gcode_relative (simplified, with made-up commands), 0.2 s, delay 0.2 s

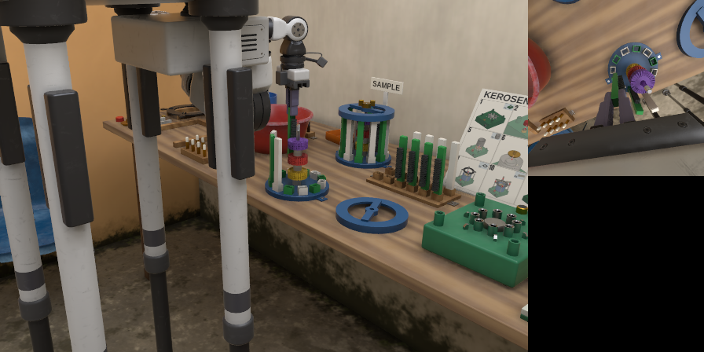R 617 256 214, 0 -1 -100, -25 -97 1, 11. Base. Camera -345 -803 558, 59 73 -35, 78 -63 0

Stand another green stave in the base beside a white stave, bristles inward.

G91 G1 X-2.1 Y0.8 Z-7.2 A0.2 B0.2 C2.2 S0.0
